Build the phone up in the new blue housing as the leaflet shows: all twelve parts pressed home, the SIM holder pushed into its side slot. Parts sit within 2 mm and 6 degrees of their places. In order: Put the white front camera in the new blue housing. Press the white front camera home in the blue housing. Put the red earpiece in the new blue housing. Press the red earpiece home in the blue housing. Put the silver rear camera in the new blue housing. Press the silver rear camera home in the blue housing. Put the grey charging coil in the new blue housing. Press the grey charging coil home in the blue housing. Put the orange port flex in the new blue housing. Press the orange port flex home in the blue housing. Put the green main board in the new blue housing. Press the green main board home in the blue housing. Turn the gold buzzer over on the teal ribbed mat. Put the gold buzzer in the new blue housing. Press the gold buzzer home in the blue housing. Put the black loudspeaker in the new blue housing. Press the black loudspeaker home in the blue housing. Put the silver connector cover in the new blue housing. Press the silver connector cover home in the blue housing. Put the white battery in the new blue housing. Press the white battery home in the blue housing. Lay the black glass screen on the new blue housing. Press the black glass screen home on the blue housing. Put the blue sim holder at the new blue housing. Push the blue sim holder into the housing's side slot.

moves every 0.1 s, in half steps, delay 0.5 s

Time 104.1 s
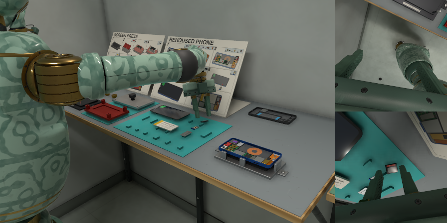C522 R526612499509594466596501528034e506549447 L350566550500600500582500443110e286539533

R500498500500502500495
R498498499
R498498499500500500500
hold
R501500498500500500497
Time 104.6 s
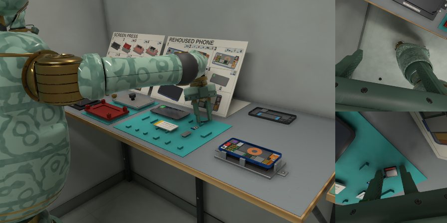C522 R526616497509593465596500527034e506551447 L350566550500600500582500443110e286539533

hold
R500498500500500500496
R500498500
hold
hold
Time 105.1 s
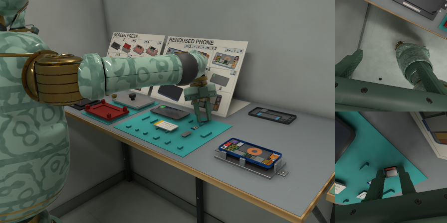C522 R526615497509593465597500526026e506551447 L350566550500600500582500443110e286539533

R498482499500500500497
R498462499
R502446492500502500500
R507446483500510500500
R515464465500532500500
R520484450500552500500
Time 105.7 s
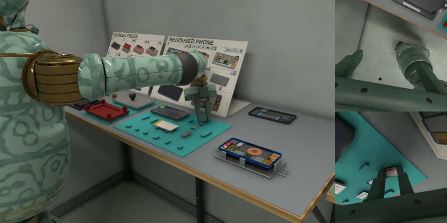C522 R526615497509593465597500526024e506550447 L350566550500600500582500443110e286539533

R526496437499564502500
R527498433499566502500
R530498432500568500500
R527498433500566500500
R529498434499566502500
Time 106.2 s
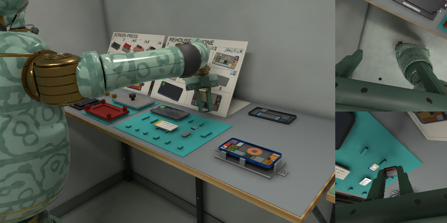C522 R528605494506593465599500516024e509544443 L350566550500600500582500443110e286539533

R529498434499566502500
R531498434500566500500
R530500436501564498500
R533500435502566494500
R534500437501564490500
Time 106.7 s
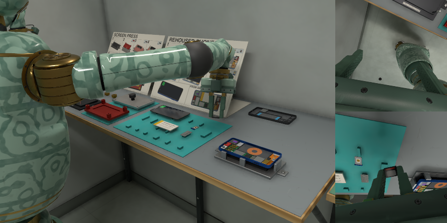C522 R535604477485593467591500458024e514541429 L350566550500600500582500443110e285539533

R535498435498564485500
R536500438497562482500
R537500436497562482500
R537500436498562480500
R537500434498562480500
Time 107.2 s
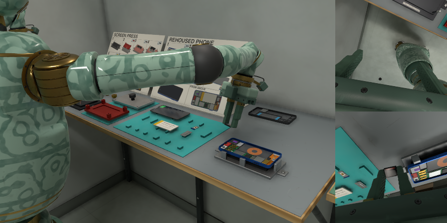C522 R543604460471594482551499414024e517540412 L350566550500600500582500443110e285539533

R539498437498562480500
R539498437498562480500
R536500438498562480500
R531500447499558483500
R525502460498550485500
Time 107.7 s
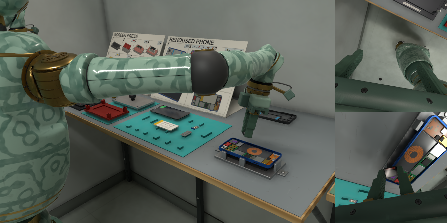C522 R553604441481598496488494401024e515540389 L350566550500600500582500443110e286539533

R518508470499530489500
R512512476499512496500
R506508487
R502502494
hold
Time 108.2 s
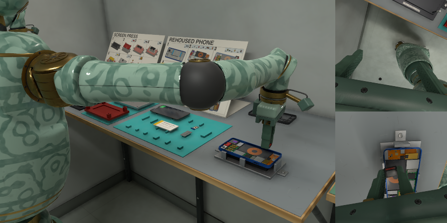C522 R563604426497600501437498422024e511542377 L350566550500600500582500443110e286539533

hold
hold
hold
R500504500
R499508502
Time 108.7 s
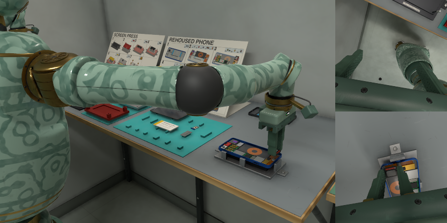C522 R565606422500600500430500429024e510542375 L350566550500600500582500443110e286539533

R499510502
R500510500
hold
R498500499500500500505
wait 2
R500496500
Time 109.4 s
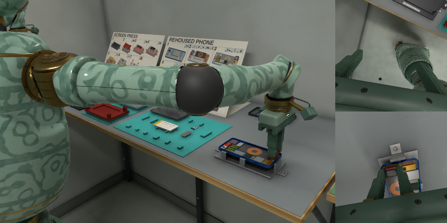C522 R565608422500600500430500429024e510542375 L350566550500600500582500443110e286539533

R500494500
hold
hold
R501498498498500499471
hold
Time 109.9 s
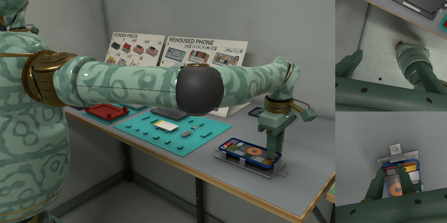C522 R565608422500600500430500428029e510542375 L350566550500600500582500443110e286539533

hold
R498500499
hold
hold
hold
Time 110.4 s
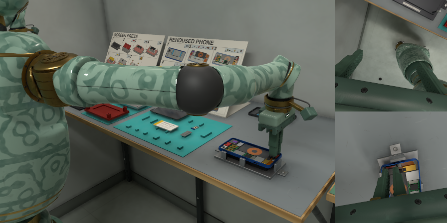C522 R565608422500600499430500429000e510542376 L350566550500600500582500443110e286539533

R500502500
R500506500
R500508500
R500510500
R500512500
R500514500
R500516500
hold
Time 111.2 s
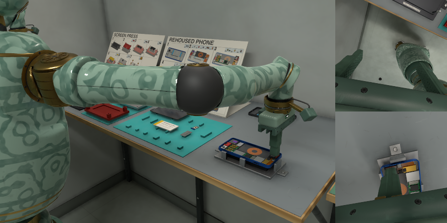C522 R565609422500600499430499429000e510542376 L350566550500600500582500443110e286539533

hold
R498496499
R495482503
R483470514502488501500
R466470527500474500510
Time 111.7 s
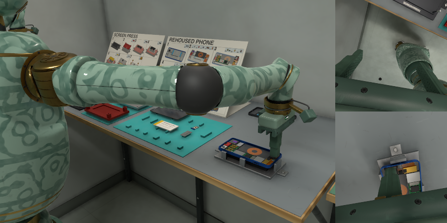C522 R565609422501600499430500429000e510543376 L350566550500600500582500443110e286539533

R446482546500458500507
R430494562500444500509
R422500570499438502500
R417500571499436502500e511490518
R417500573500436500500e513484527
R419498571502436501505e512490535
